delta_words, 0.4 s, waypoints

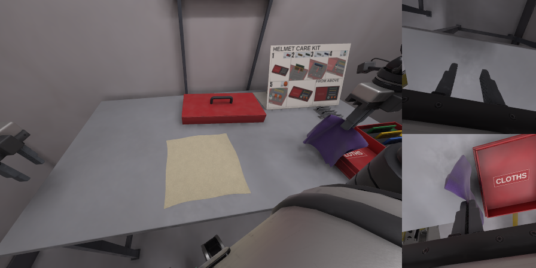R 436 259 299, 0 100 0, 99 0 15, 2. L -465 323 192, 0 100 0, -8 0 100, 41. Base. Head -28 45. Camera 415, 0 70 71, 100 0 0

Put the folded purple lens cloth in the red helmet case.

R right 16 down 5 away 2 tipleft 1 close 2 L right 0 B500500500
